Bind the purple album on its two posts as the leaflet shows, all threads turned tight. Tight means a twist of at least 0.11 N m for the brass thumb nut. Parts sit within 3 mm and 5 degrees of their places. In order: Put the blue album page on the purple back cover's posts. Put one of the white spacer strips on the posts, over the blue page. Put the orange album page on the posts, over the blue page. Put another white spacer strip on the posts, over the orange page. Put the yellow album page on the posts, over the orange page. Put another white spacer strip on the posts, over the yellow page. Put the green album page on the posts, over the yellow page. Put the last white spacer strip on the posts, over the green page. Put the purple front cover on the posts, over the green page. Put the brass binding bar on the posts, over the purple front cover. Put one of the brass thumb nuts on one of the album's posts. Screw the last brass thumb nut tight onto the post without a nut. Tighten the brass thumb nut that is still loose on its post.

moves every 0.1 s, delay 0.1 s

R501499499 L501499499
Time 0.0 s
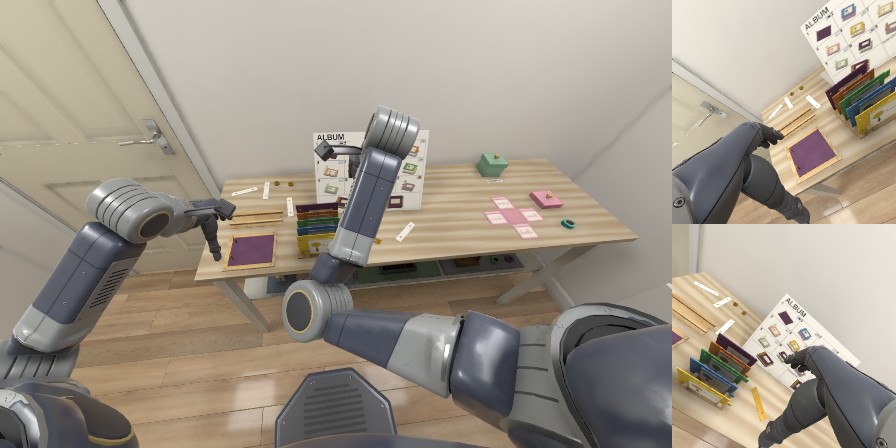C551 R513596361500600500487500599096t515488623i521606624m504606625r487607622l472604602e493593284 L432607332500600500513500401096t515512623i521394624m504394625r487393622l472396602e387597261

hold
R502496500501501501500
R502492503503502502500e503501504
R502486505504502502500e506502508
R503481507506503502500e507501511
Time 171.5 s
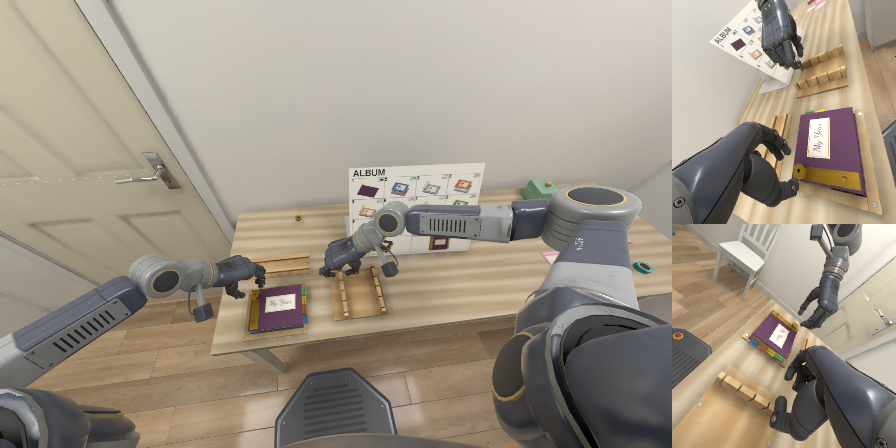C551 R503643324500600500401500486013t517527606i517567608m506543574r490540566l479539559e598567310 L441646315500600499426500432035t515478625i524429626m506429625r490460566l479461560e375580239

Rt535524500i500530511m498510531r500500516l501498505
Rt546542489i504560499m497553550r496526548l497506529
Rt534554474i509561486m498597528r493577546l486541544
Rt507554467i508537484m500596493r493597515l478577522
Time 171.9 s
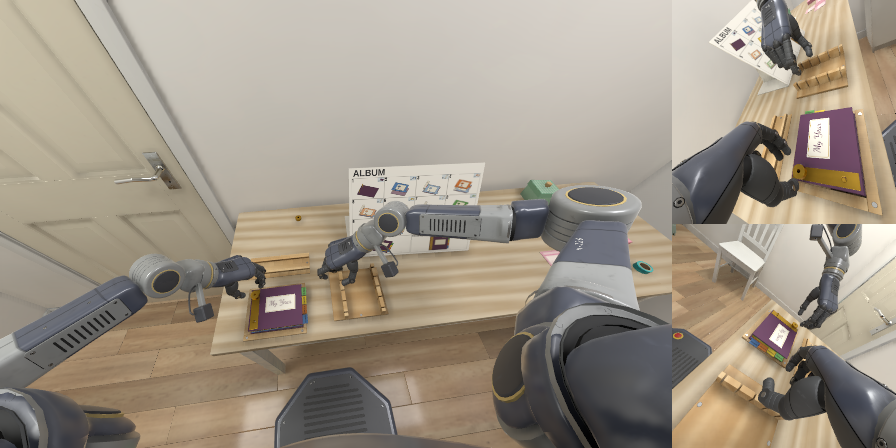C551 R503643324500600500401500486015t552548608i517601618m504556610r490541589l482539570e598567310 L442646315500600499426500433035t515478625i524429626m506429625r490460566l479461560e375580239

Rt490538475i506513490r497572486l484570498
Rt488517488i503507493
Rt491505499m500505495r500510491l501512491
R503499499m500502498r500506495l501505496 L501500502500499500500
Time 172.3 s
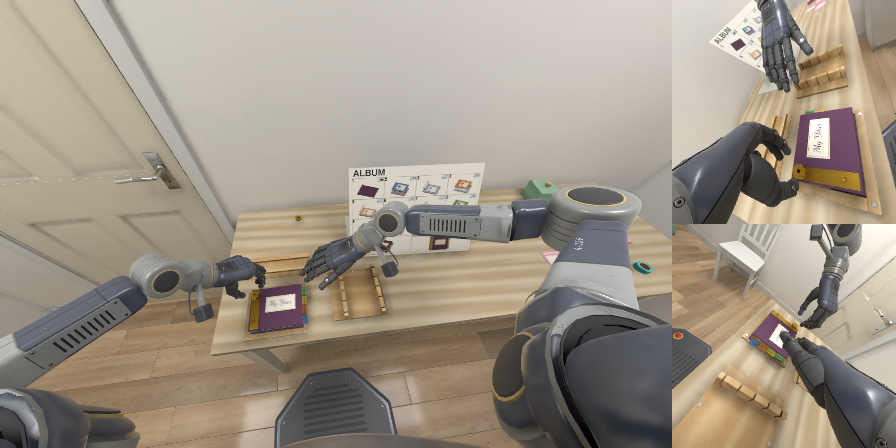C551 R503643324500600500401500486028t560603574i526640600m504652604r483638604l459615592e598567310 L442646315500600499426500433035t515478625i524429626m506429625r490460566l479461560e375580239

R517499501r500504496l501504497 L506501520500493500500e502504521
R533500503r500502498l500503497 L511501539500487500500e507510538
R540500505l500503498 L514502547500484500500e511514543
R538500504 L514502547501483501500
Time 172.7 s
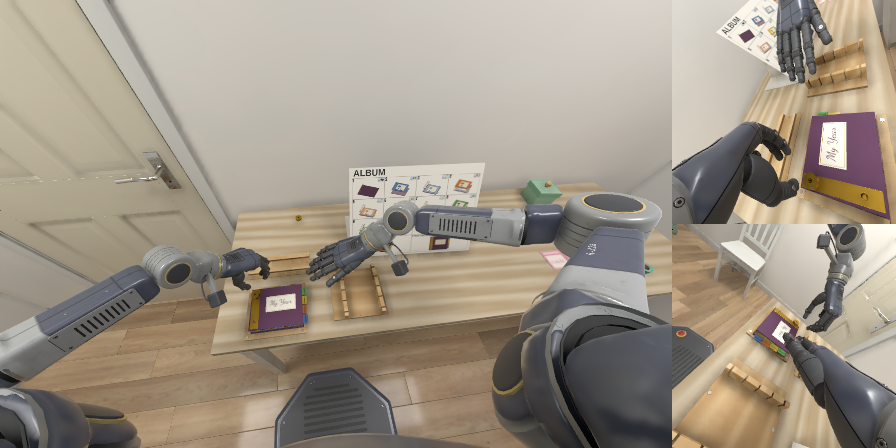C551 R510643325500600500401500486030t556604575i527643597m504653602r483644598l460621587e604567305 L444646325500600499434500425035t515478625i524429626m506429625r490460566l479461560e376582248

R522499501 L513501547501483501500
R506499499 L513502547501484500500
L512502547501484500500e524510540
L511502547501483500500e526506540
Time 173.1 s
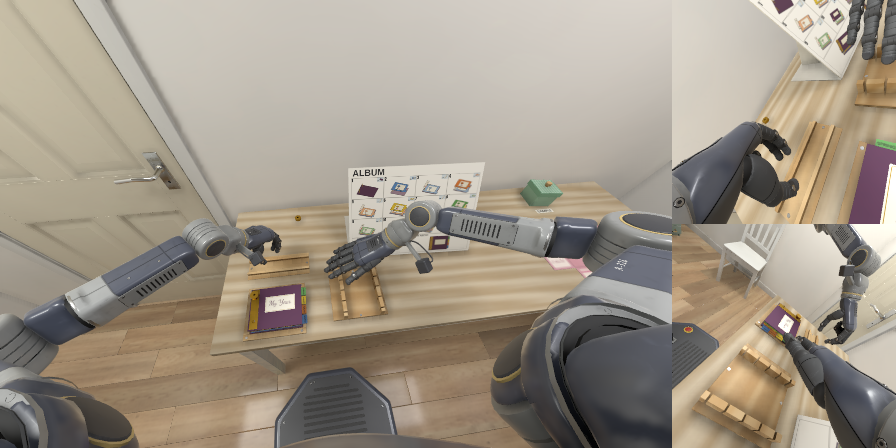C551 R520642326499600500401499486030t556604575i527643597m504653602r483645598l460623585e610568297 L449647346500600499454499411035t515478625i524429626m506429625r490460566l479461560e383589266

L512502547501483500500e528504539
L513502547501484500500e531502538
L513501547501484501500e535500538
L512501547501483501500e539497537
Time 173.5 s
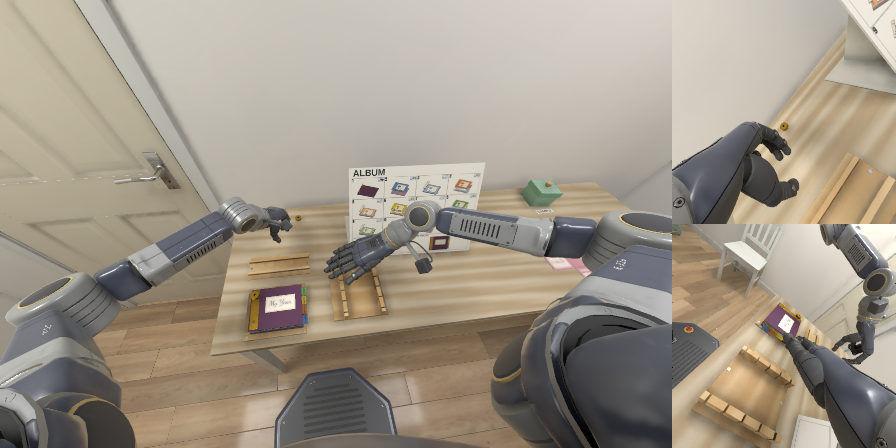C551 R520643326500600500401500486030t556604575i527643597m504653602r483645598l460623585e610568297 L455649367501600499478499402035t515478625i524429626m506429625r490460566l479461560e396590283

L512502548501483501500e543494535
L512503547502484500500e546492533
L510510540502487500500
L507516530501490500500
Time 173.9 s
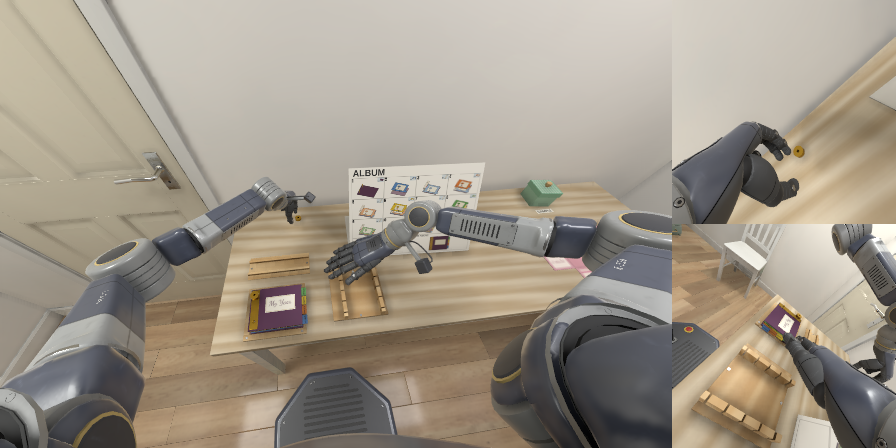C551 R520643326500600500401500486030t556604575i527643597m504653602r483645598l460623585e610568297 L461651389500600499503499400035t515478625i524429626m506429625r490460566l479461560e414588299

L503512516501494500500
hold
hold
hold
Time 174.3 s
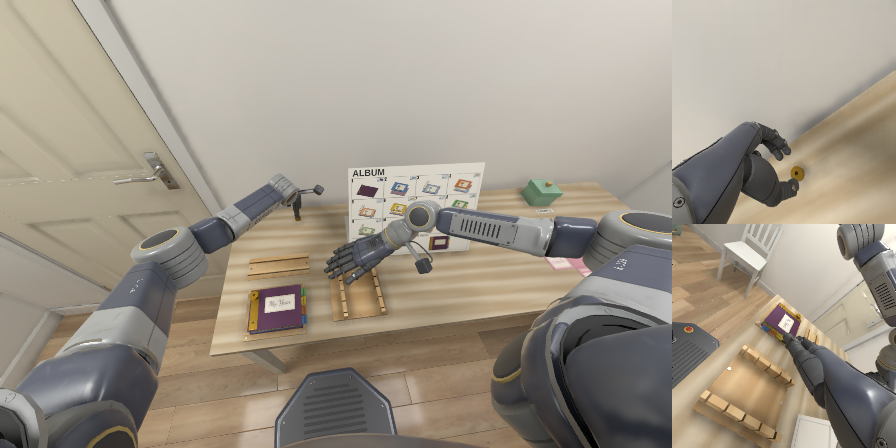C551 R520643326500600500401500486030t556604575i527643597m504653602r483645598l460623585e609568297 L463655397501600500513500401035t515478625i524429626m506429625r490460566l479461560e426588304

hold
hold
hold
L499499498
hold
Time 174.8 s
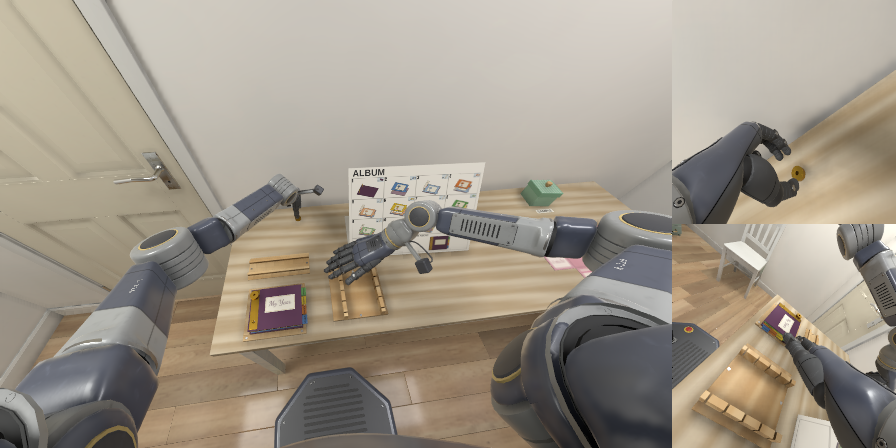C551 R520643326500600500401500486030t556604575i527643597m504653602r483645598l460623585e609568297 L462655397500600500513500401035t515478625i524429626m506429625r490460566l479461560e426588304

hold
hold
L499509498
L498519497500500501500
L499520497
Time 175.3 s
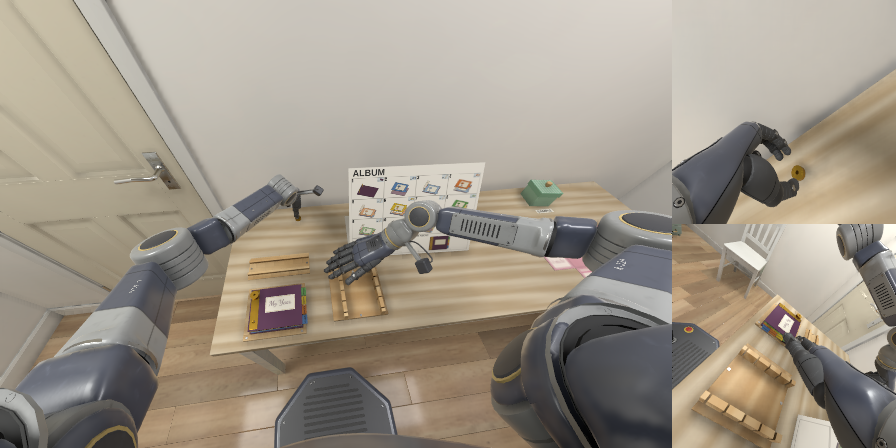C551 R520643326500600500401500486030t556604575i527643597m504653602r483645598l460623585e610568297 L462657397500600500513500401035t515478625i524429626m506429625r490460566l479461560e426589303

L499515498
L499508499
hold
hold
